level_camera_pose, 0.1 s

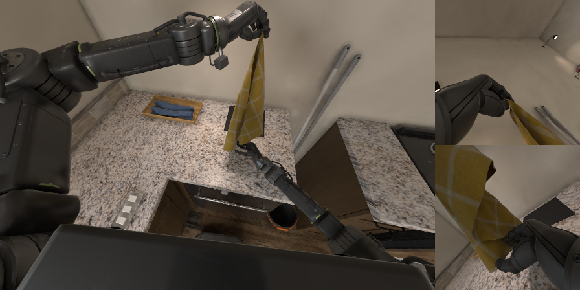R 96 559 387, -96 9 28, 28 0 96, 33, tips 12 16 104, 18 62 106, 3 62 105, -10 63 102, -23 64 91. L 117 139 441, 74 54 39, -48 84 -26, 0, tips 11 -49 97, 18 -43 104, 2 -44 104, -10 -41 102, -23 -43 92. Base. Head 6 54. Camera 1603, 0 81 58, 100 0 0
R524640347404509528528500596033t500500500i500500500m500500500r500500500l500500500 L529535360574554539452584474000t500500500i500500500m500500500r500500500l500500500 B500500500 E500500

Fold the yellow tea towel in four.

Lt506486490i499514493m501508496
